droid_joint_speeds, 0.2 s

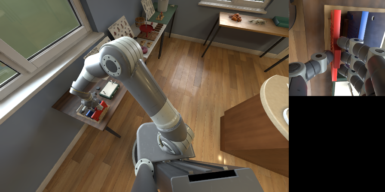R joints -42 39 22 101 -33 43 1, 364 508 885, 5 11 -99, 45 89 12, 10, tips 0 -18 176, 30 9 178, 0 15 178, -30 13 178. Torso joints 752. Base. Camera 7 150 1605, 51 -5 -86, -9 -100 0

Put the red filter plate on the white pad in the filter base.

[0.00, 0.00, 0.00, 0.00, 0.00, 0.00, 0.00, 0.93, 0.000, 0.000, 0.000, 0.000, 0.000, 0.000, 0.000, 0.000, 0.000, 0.000, -0.013, -0.002, 0.000, 0.000, 0.000, 0.00]
